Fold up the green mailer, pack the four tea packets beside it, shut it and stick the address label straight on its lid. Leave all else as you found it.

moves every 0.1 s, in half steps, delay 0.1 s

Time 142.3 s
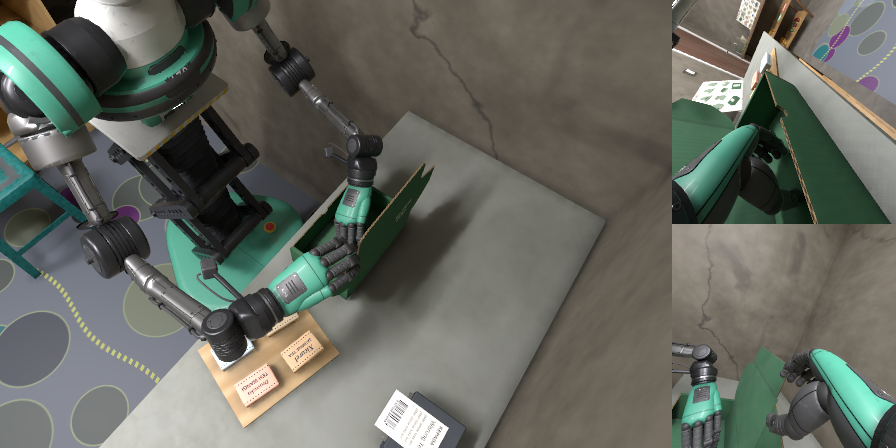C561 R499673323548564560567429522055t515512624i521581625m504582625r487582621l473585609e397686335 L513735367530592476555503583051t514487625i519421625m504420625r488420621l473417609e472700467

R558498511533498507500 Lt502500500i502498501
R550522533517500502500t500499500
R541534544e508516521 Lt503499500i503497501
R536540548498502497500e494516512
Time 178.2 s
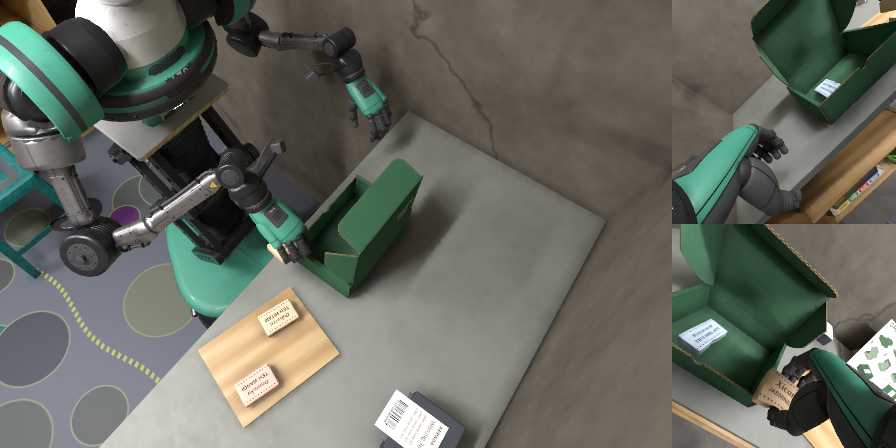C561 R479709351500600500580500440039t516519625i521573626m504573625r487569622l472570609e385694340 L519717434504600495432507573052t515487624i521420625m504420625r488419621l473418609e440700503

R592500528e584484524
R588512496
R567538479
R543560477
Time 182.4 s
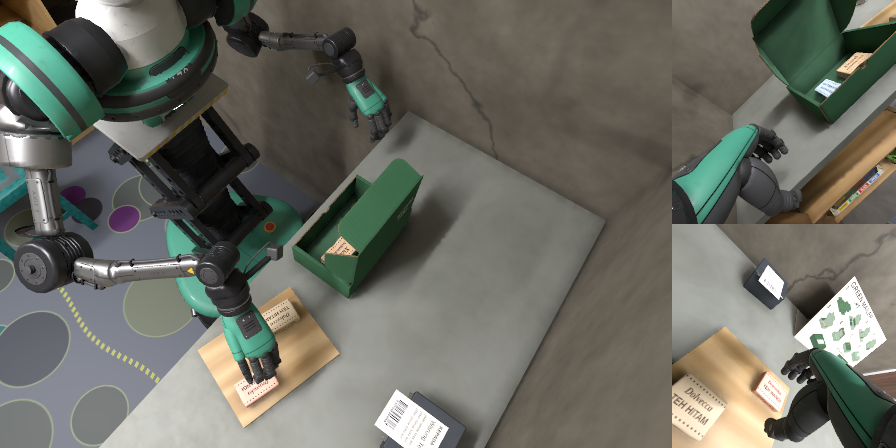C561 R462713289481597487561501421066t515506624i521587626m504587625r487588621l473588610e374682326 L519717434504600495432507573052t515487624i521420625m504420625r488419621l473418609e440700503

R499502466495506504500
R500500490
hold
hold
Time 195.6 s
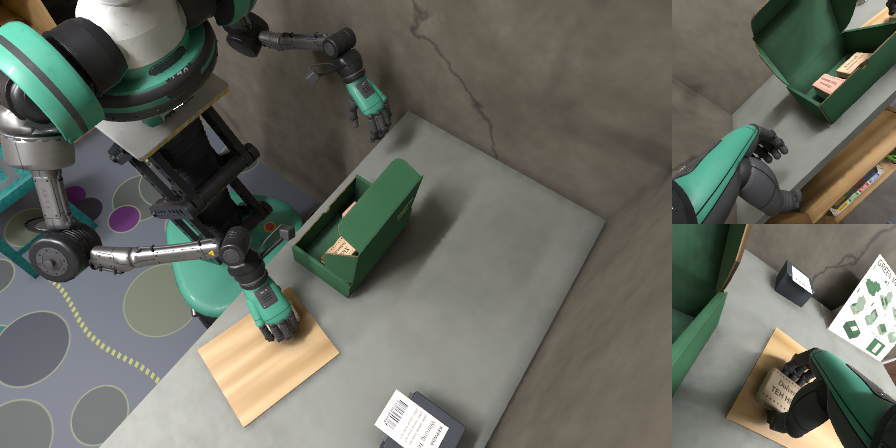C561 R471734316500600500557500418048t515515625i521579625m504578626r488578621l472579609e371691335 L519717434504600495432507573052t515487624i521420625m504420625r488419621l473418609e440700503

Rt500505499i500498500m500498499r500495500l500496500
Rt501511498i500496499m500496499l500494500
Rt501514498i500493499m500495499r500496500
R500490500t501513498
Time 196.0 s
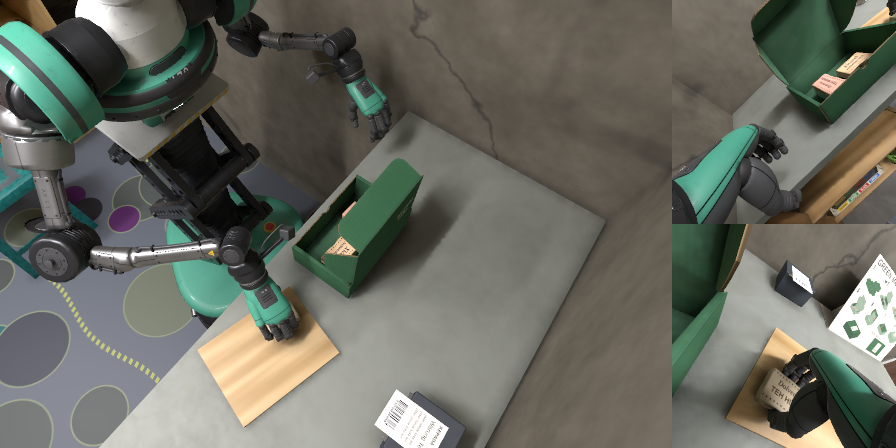C561 R471734316500600500557500418042t516519624i521577625m504576625r488574622l472575609e371691335 L519717434504600495432507573052t515487624i521420625m504420625r488419621l473418609e440700503

R500478500i500494499m500495499r500496500l500498500
R500452500t500507499i500495500r500496500l500497500
R500430500t499504500i500497500m500496500
R502426499t499502500i500498500r500497500l500498500
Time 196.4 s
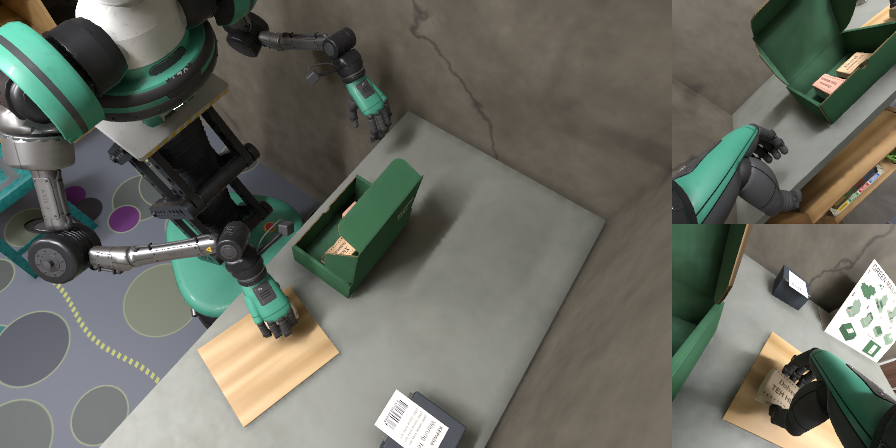C561 R471727316500600500557500418035t516523624i521573625m504573625r488571622l472572609e371690334 L519717434504600495432507573052t515487624i521420625m504420625r488419621l473418609e440700503

R500440500t499502500r500497500l500498500
R500464500t499502500r500497500
Rt499502500i500499500
Rt499502500l500499500
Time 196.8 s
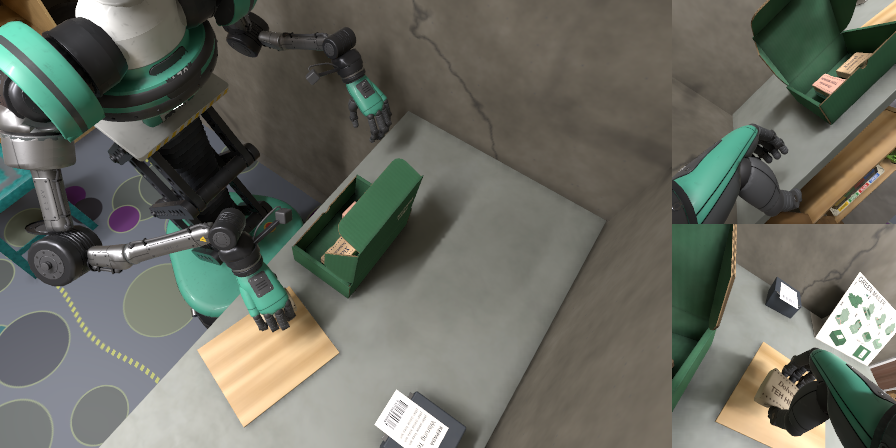C561 R471717316500600500557500418038t516520624i521573625m503572625r488569622l472570609e374688332 L519717434504600495432507573052t515487624i521420625m504420625r488419621l473418609e440700503

Rt499502500
R501498504500498500500
R495490524500490500500r500498499
R492482549500480500500
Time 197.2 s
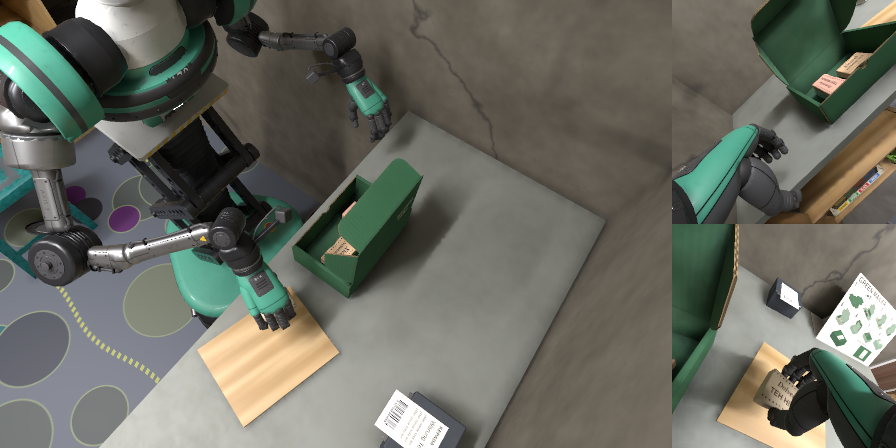C561 R471716316500600500558500418039t516519625i521573625m503572625r488569622l472569609e374688332 L519717434504600495432507573052t515487624i521420625m504420625r488419621l473418609e440700503

R486474578500468500500
R486468598500462500500
R508472604500468500500e518504504
R534482602501478502500
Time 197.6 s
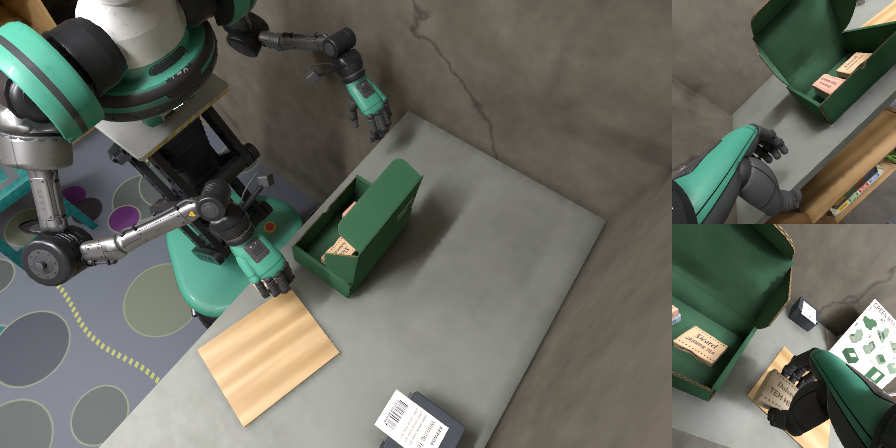C561 R469711334500600500575500434039t516519625i521573625m503572625r488568622l472569609e371688332 L519717434504600495432507573052t515487624i521420625m504420625r488419621l473418609e440700503

R558490594501488502500
R571496587
R579498581
R583498567
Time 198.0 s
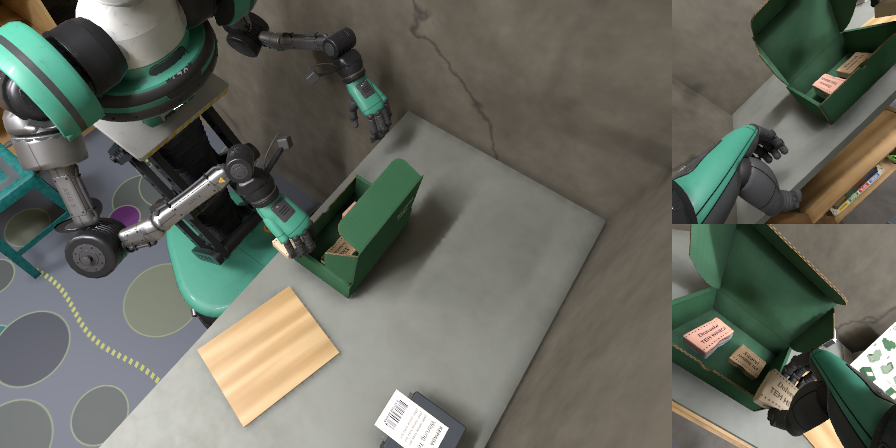C561 R482709354499600500580501440039t516519625i521573625m503572625r488568622l472569609e386692338 L519717434504600495432507573052t515487624i521420625m504420625r488419621l473418609e440700503

R589504525t499503499
R589516485
R567540472e531488504
R539560475
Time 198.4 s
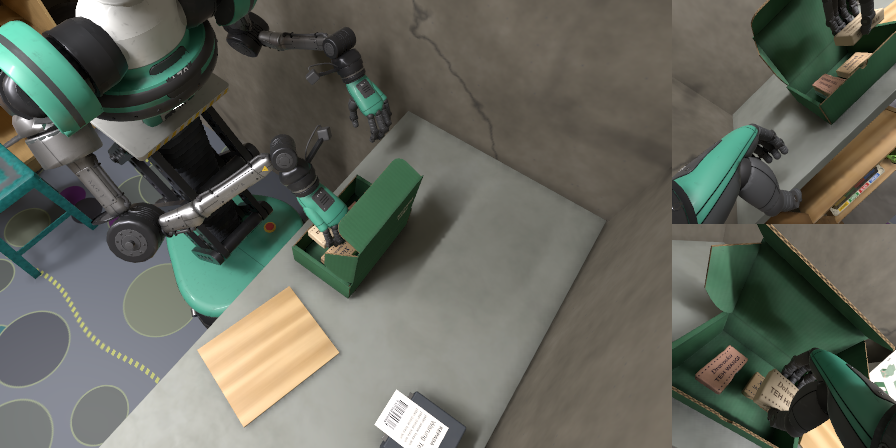C561 R500712358499600500580501440039t516519624i521573625m503572625r488568622l472569609e404690345 L519717434504600495432507573052t515487624i521420625m504420625r488419621l473418609e440700503

R518564484
R507558490
R502550493
R500540497i500501500m501499500r500499500
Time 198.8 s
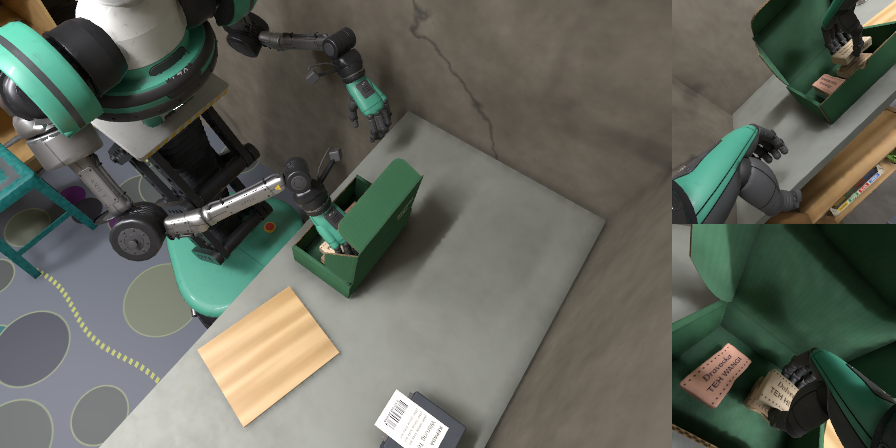C561 R504725355499600500580501440039t516519624i521573625m503572625r488568622l472569609e404691346 L519717434504600495432507573052t515487624i521420625m504420625r488419621l473418609e440700503

R499522498t499499500i500503500m501503500r500504500l500505501
R499508498t499493500i500509500m500510500r500512501l500512501
Rt500489500i500512500m500514500r500516500l500515500
Rt500489500i500511500m500512500r500513500l500515499
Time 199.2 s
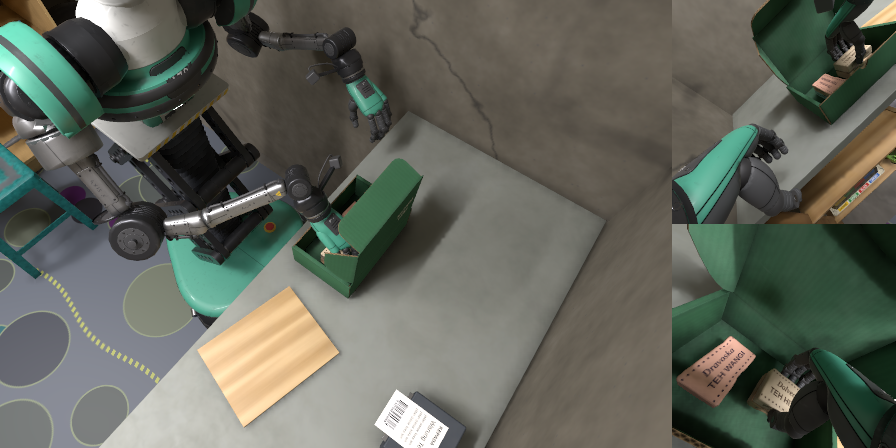C561 R504729355499600500580501440048t515515624i521579625m504578625r488576622l472577610e403692347 L519717434504600495432507573052t515487624i521420625m504420625r488419621l473418609e440700503

Rt500493500i500506500r500509499
hold
hold
hold
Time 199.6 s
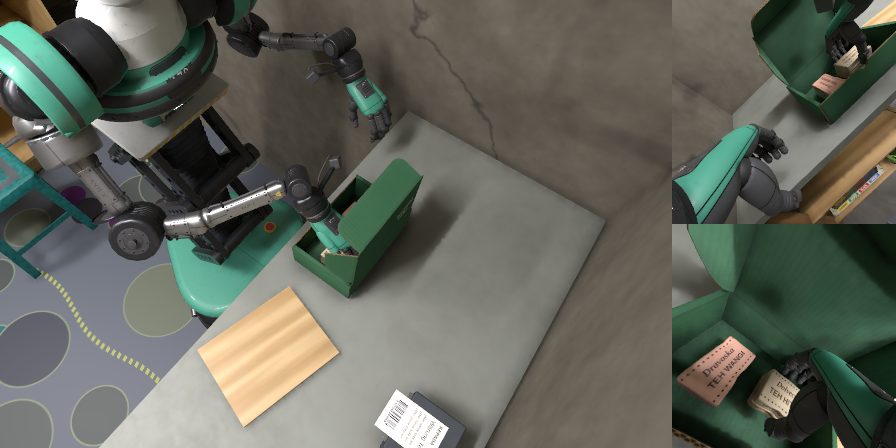C561 R504729355499600500580501440066t515506624i521587625m504587625r487588621l472589609e403692347 L519717434504600495432507573052t515487624i521420625m504420625r488419621l473418609e440700503

hold
R500476500
R498452501
R495432504
R487424510
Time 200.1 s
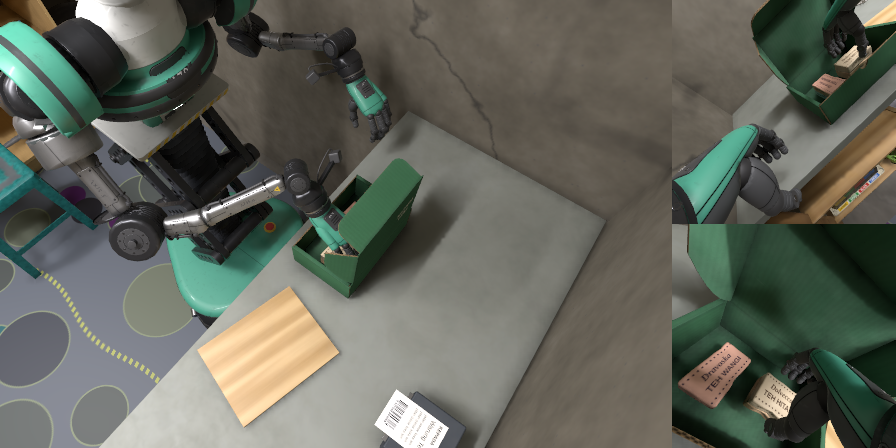C561 R504723355499600500580501440066t515506624i521587625m504587625r487588621l472589609e404691347 L519717434504600495432507573052t515487624i521420625m504420625r488419621l473418609e440700503

R461432525e492494486
R433448531
R414472510
R406492478
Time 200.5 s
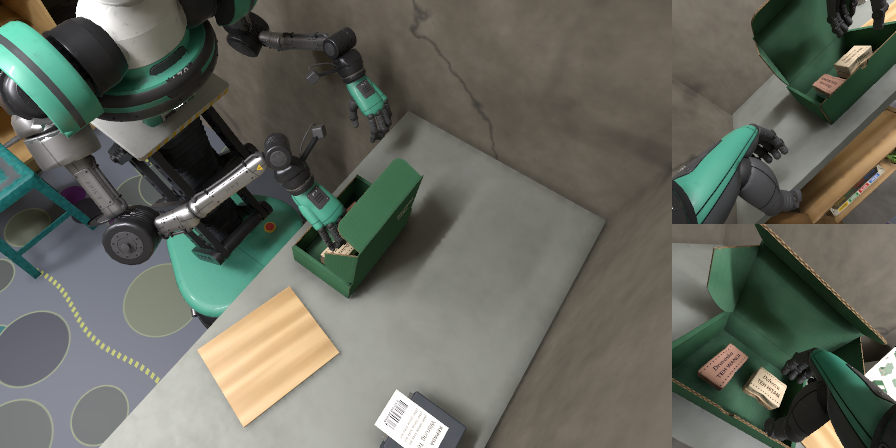C561 R494709360500600500580500440066t515506624i521587625m504587625r487588621l472589609e402691344 L519717434504600495432507573052t515487624i521420625m504420625r488419621l473418609e440700503

R412502446
R420504425
R423502415e402480454
R429498416499496498500t500502500r500498500l500499500e398468454
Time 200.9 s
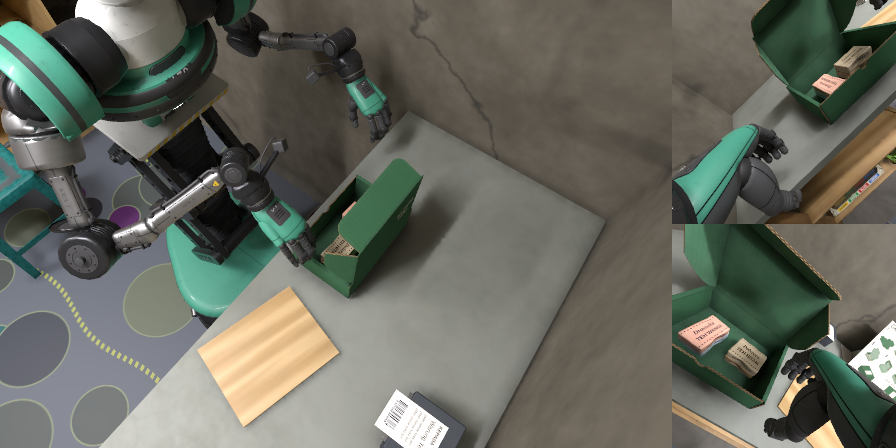C561 R476709348500600500580500440066t515506624i521587625m504587625r487588621l472589609e383692337 L519717434504600495432507573052t515487624i521420625m504420625r488419621l473418609e440700503

R452484423493476488500t500506500i500497500m500499500
R478472434488456477500t500502500i500499500m500498500
R493470450486454475500i500499500
R498476464492464479500t500498500m500499500
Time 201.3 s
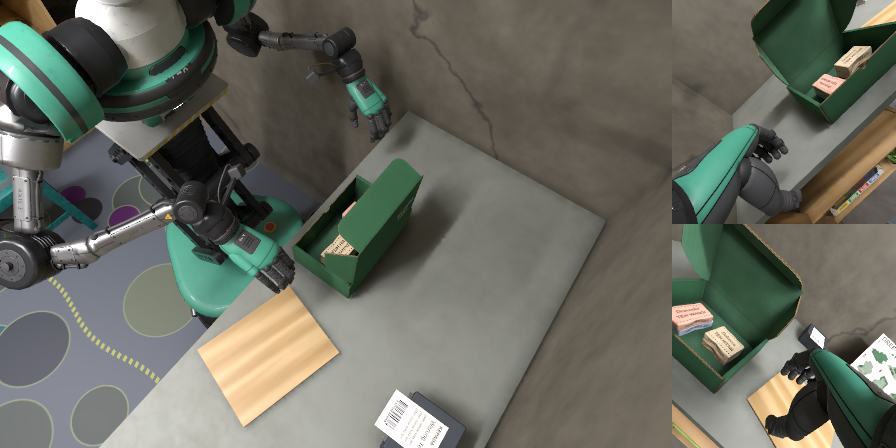C561 R467705332512599495590487459061t515510624i521585625m504586625r488586621l472588609e361682328 L519717434504600495432507573052t515487624i521420625m504420625r488419621l473418609e440700503

R500486480496480488500
hold
hold
R501500502500500500500
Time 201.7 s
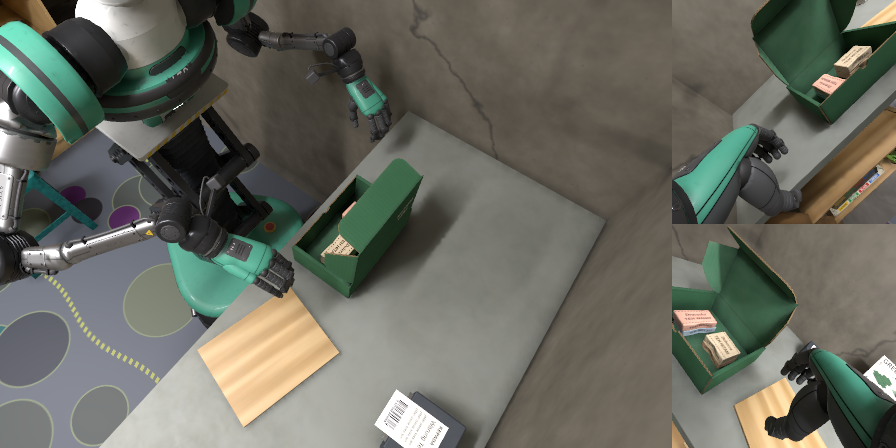C561 R468702328520598494594480471062t515508624i521585625m504586625r488586621l472588609e353676325 L519717434504600495432507573052t515487624i521420625m504420625r488419621l473418609e440700503

R502498499499498498500t500499500i500501500m500501500r500501500 L502496499499502498500t500501500i500498500m500498500r500498500l500498500
R505492496494486492500 L512482489494514492500
R508484491486472485500t500498500i500502500m500502500r500502500l500502500 L523468475490530483500t500502500i500497500m500497500r500497500l500497500
R512476489480460480500 L535456463483544475500t500503500i500497500m500497500r500497500l500498500e542494506
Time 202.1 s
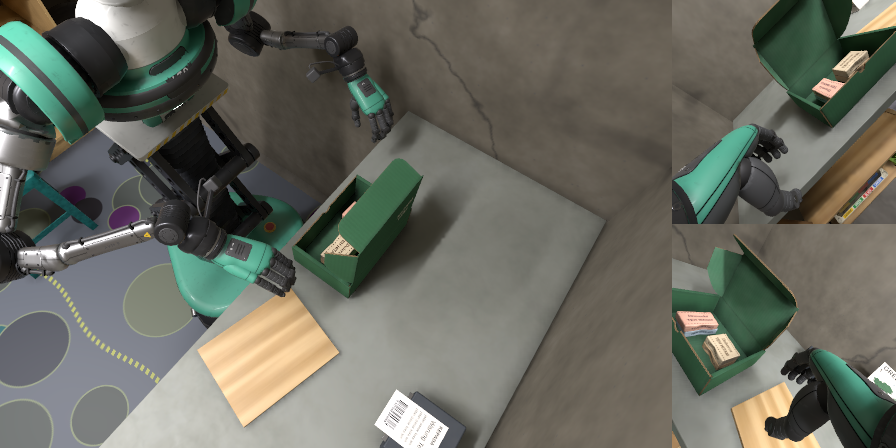C561 R469701328524597492595475479064t515508624i521586625m504586625r487587621l472588609e352675324 L521715432508599491438512578054t515488624i521419625m504418625r488418621l473416609e441700503

R516474488478454477500t500497500i500502500m500502500r500502500 L541448459480554470500m500498500r500498500e554492505
R518472487476450475500l500501500 L546442458477556467500t500504500i500497500m500497500r500497500l500497500e564490502
R519472486478448474500 L547444459476556468500t500502500l500498500e569490495
R521472482485454476500 L542452463479550473500t500504500i500496500m500496500r500496500l500497500
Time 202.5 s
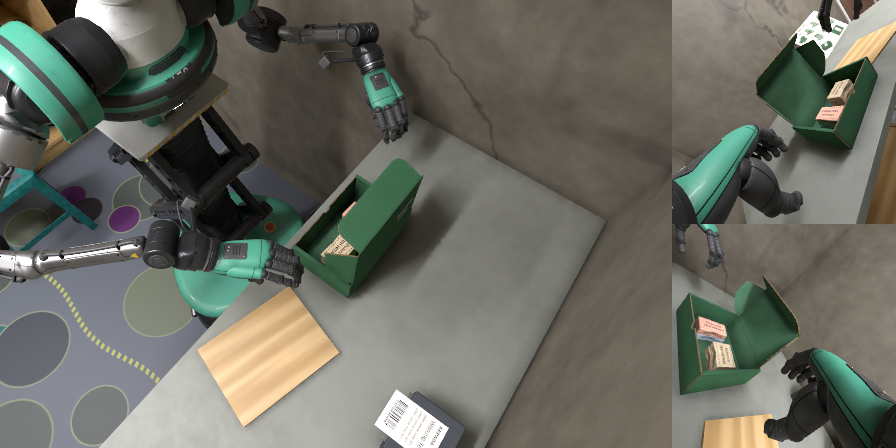C561 R473695325543589488589459518068t515505624i521588625m504588625r487589621l472591609e347665320 L530703422523593471477534591061t515491624i521415625m504415625r487415621l473412609e453698504

R524474479491460482500e517500492 L536458468482542476500l500498500
R528476481499464486500t500503500i500498500m500498500r500498500l500498500e535542506 L536460465484540482500t500502500i500498500
R538480487520474497500t501505500m500499500 L548458451485540496500
R546486488538486511500t500503500i500498500m500497500r500497500l500498500 L557456439488538517500t500497500i500504500m500504500r500504500l500502500
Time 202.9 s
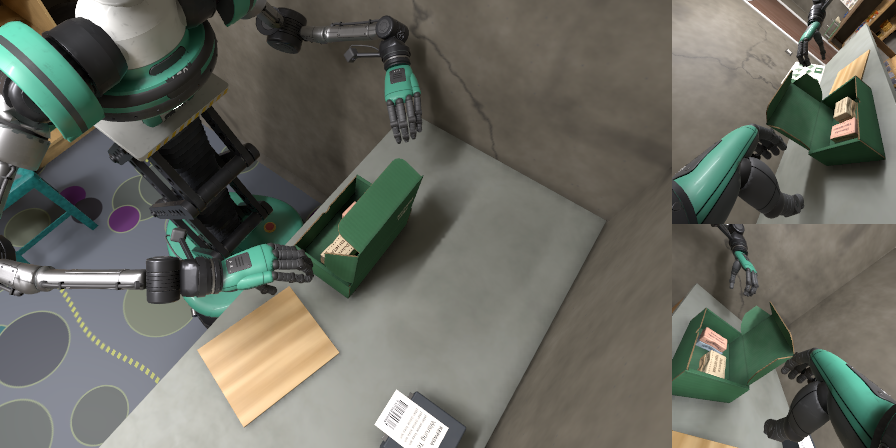C561 R479690321556583499575450542067t515506624i521587625m504588625r487588621l473588609e351664319 L539694413523584451514547587066t515494624i521412625m504412625r487412621l473411609e467695500

R547496489547496522500t500501500m500499500r500496500l500498499 L549472443497520540500t500494500i500503500m500501500l500502500
R541502491548504527500t500505500i500497500m500498500r500494500l499497499 L537490452508500554500t501486500i500507500m500504500r500506500l500504500
R535504493547510529500t500502500m500497500r500498500l499503499 L523500460513490558500t500496500i500504500m500504500l499500499
R532504493547510529500t500505500i500495500m500495500r500495500l499499499 L517502467515488559500t500494500i500504500m500503500r500506500l499502499
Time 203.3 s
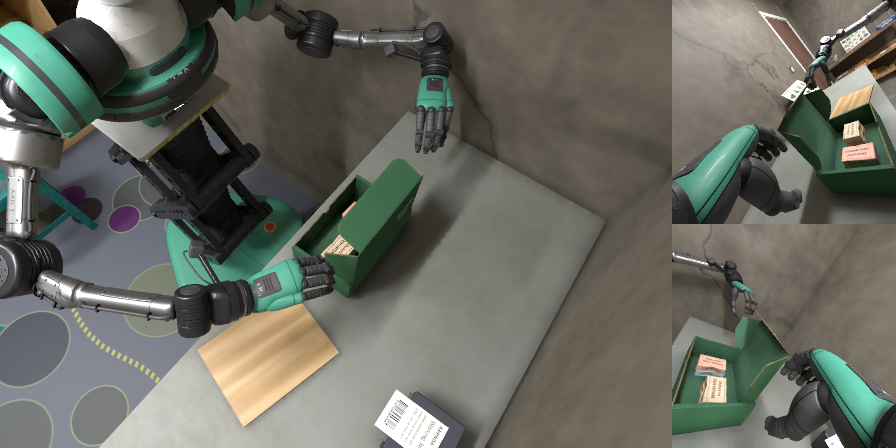C561 R488690320542586529583451526060t515510624i521585625m504586625r488583621l473583610e367671318 L547689401491586450508551586054t515485624i521417625m504415625r487417621l474418611e488687487

R534504492547510529500t500504500i500495500m500495500r500495500l500496500 L517506467516486561500t501484497i500510499m500507499l499502498
R537506492547510529500t500504500i500495500m500495500l500492500 L521508464516486561500t500497500i500505500m500505500r500504500l499497498
R537508492547512529500t500504500i500495500m500495500r500495500 L521510464515488559500t499500500i500505500m500505500r500505500l499499499
R537510492547512529500t500504500i500495500m500495500r500495500l500496500 L522510466515488559500t499502501i500504500m500504500r500505500l500503500
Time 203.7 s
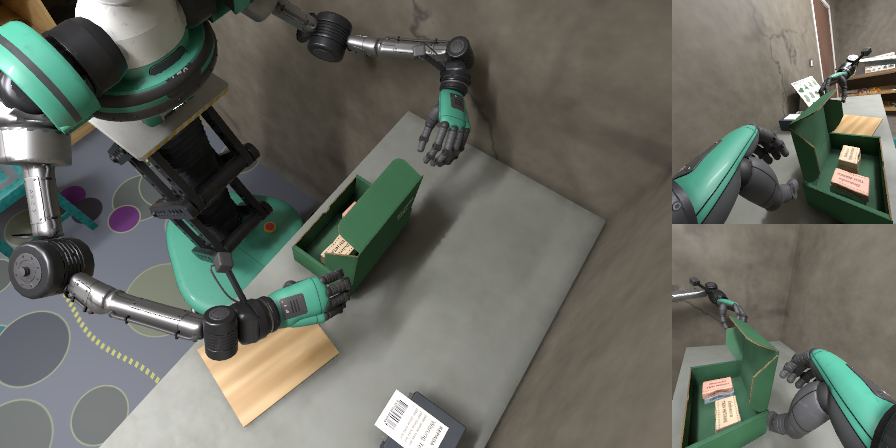C561 R495691319527577557594465503050t515514624i521579625m504580626r488578622l472579609e381671318 L550690394456579457480538590038t516477624i521425625m504422625r488422621l473418609e496681476

R535508493546510528500t500504500i500495500m500495500r500495500l500496500 L519510466516488558500i500504500m500505500r500505500l500505500
R534508495546510528500t500506500i500495500m500495500r500495500l500496500 L516510468515488556500i500504500m500505500r500505500l500506500
R531508494542510526500t500504500i500495500m500495500r500495500l500496500 L515510471514488552500t500497500i500504500m500505500r500505500
R524508499534506522500t500504500m500496500r500498500 L511510474513492543500t500498500i500501500m501500500r500502500l500505500
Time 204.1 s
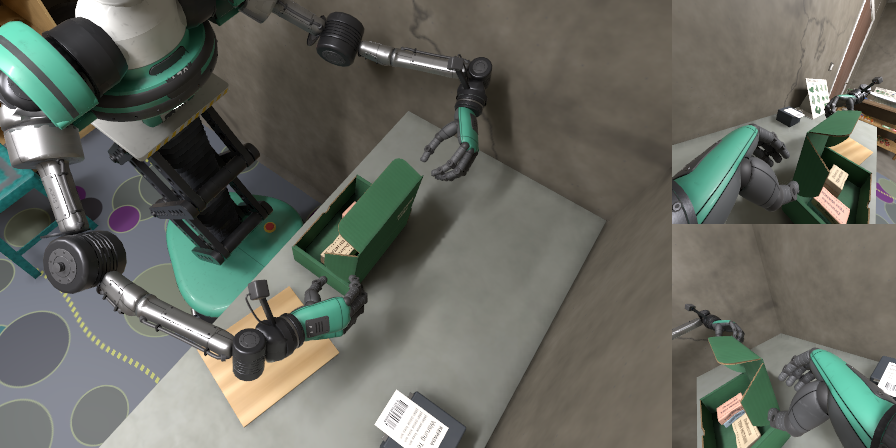C561 R502692319518557580598488487039t515520624i521573625m504573626r488572622l472575609e395670321 L552692386429558460461514591034t515478624i521429625m504427625r488428621l473423609e502672464

R516508515518498514500m500499500 L490508477509502526500t501489498i500505499m500502499
R513506533504488505500t500503499i500498499m500499499 L472508479505510506500t500502500i500497500m500499500r500497500l500501500
R510504543496484501500i500499500r500501500 L463508481503516498500l500499500
R508506547496488501500t500499500i500502500m500501500r500502500l500502500e507500502 L459508479502512496500t499508501i500495501l500498500
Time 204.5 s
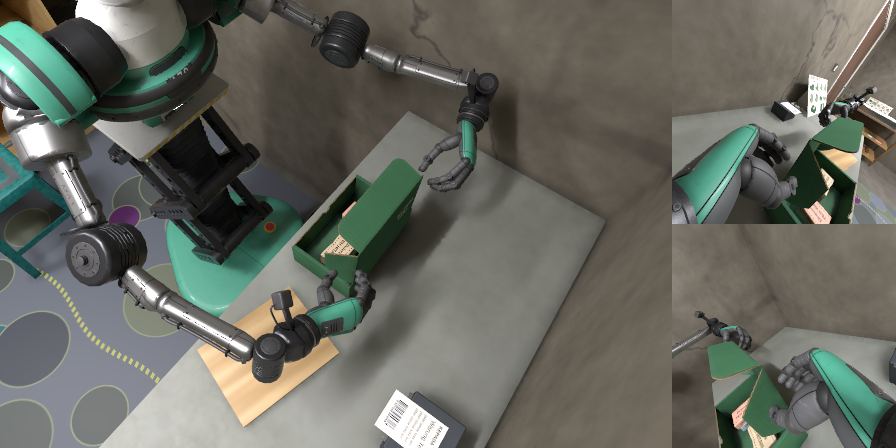C561 R505694324510549587600498490032t515523624i521570625m504571625r488570622l472573609e404668324 L549693381419548466463502593028t516473624i521431625m504428625r488428621l473426609e505666455

R506508548498504497500t500497501m500502501r500503500 L457508480498496497500r500499500
R499508546498518491500i500503500l500502500 L454508485492482496500
R484508542492518479500 L454504502482484486500
R471508537484512469500t500499500m500501500 L455506517473490475500
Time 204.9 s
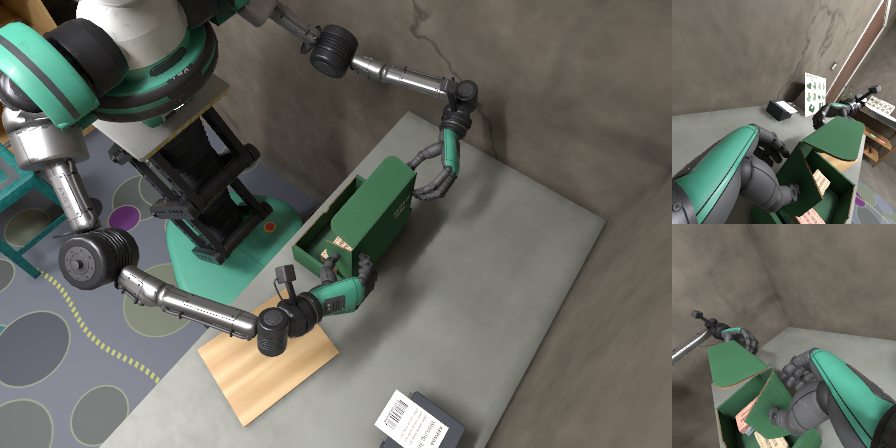C561 R506695333516551585599493486037t515521625i521572625m504572626r488573622l472575609e399672324 L540695378423550461459507591037t514480624i521427626m504428625r487427621l473425609e499678460

R464510532478506464500 L460510523471494469500
R466514528477504462500 L462514523472498466500t501500500
R468518527475500464500i500499500 L465518524473500465500
R468522524473498465500 L467522523473502465500
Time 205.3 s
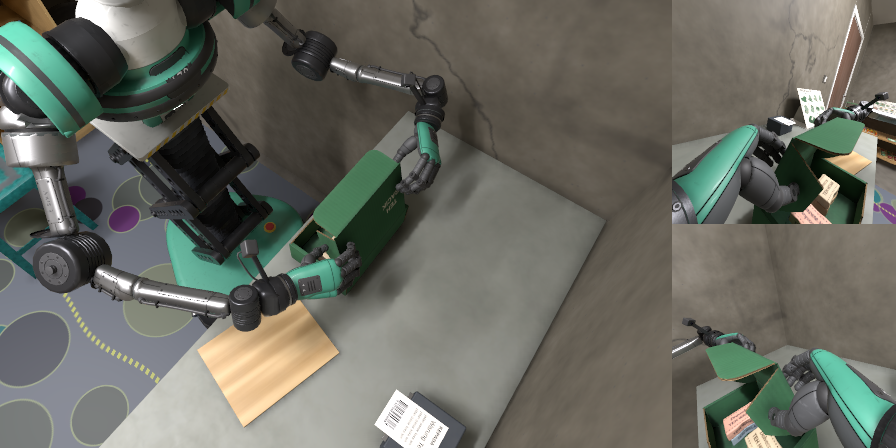C561 R500698339534558574593465485039t515520625i521574625m504573626r488573622l472575609e383681325 L532698382438558447460535585037t515479624i521427626m504428625r487427621l473425609e487691472

R471524522472496466500t500501500i500498500 L470524520475506464500
R473526521470494467500t500502500i500499500m500499500r500497500l500498500e467526525 L472526519478508461500t500498500i500502499r500503500l500503500
R478528517468492471500i500497500r500499500l500500499 L475526517483508460500t500499500r500501500l500501500
R481528514465492477500 L480526513485510461500
